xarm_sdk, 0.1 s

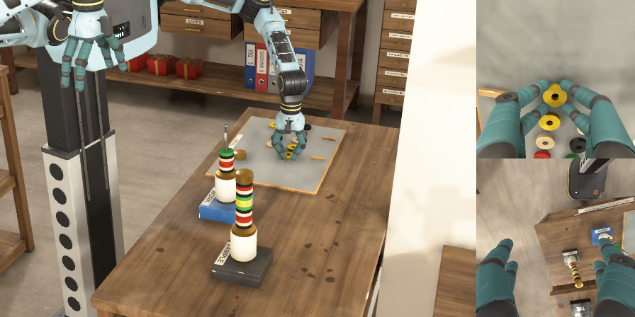R 343 -378 452, 0 0 -100, 0 100 0, 112, tips 19 -66 131, 19 66 131, -19 66 131, -19 -66 131. L 475 256 25, 0 0 -100, -93 -38 0, 13, tips 19 14 131, 19 -16 131, -19 -17 131, -19 17 131. Base. Camera 1265 -1345 953, -45 76 -47, 85 52 1
right.set_servo_cartesian([342.9, -378.4, 452.2, 180.0, -0.1, -180.0])
right.set_gripper_position(850)
right.move_thumb(18.6, -65.9, 131.1)
right.move_index(18.6, 65.8, 131.2)
right.move_middle(-18.6, 65.8, 131.2)
right.move_ring(-18.6, -65.7, 131.2)
left.set_servo_cartesian([474.9, 256.3, 25.2, 179.9, -0.2, -67.9])
left.set_gripper_position(102)
left.move_thumb(18.9, 13.6, 131.4)
left.move_index(18.6, -16.0, 131.3)
left.move_middle(-18.6, -17.0, 131.3)
left.move_ring(-18.6, 17.2, 130.7)
base.move(0.0, 0.0, 0.0)

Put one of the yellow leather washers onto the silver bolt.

right.set_servo_cartesian([343.4, -378.3, 452.2, 180.0, -0.1, -180.0])
right.move_thumb(18.6, -65.8, 131.2)
right.move_index(18.6, 65.7, 131.2)
right.move_middle(-18.6, 65.7, 131.2)
left.set_servo_cartesian([474.7, 256.4, 23.9, 179.8, -0.2, -67.9])
left.set_gripper_position(97)
left.move_thumb(18.9, 13.0, 130.9)
left.move_index(18.6, -15.0, 130.8)
left.move_middle(-18.6, -17.0, 130.8)
left.move_ring(-18.6, 15.7, 131.2)
base.move(0.1, -0.1, 0.0)
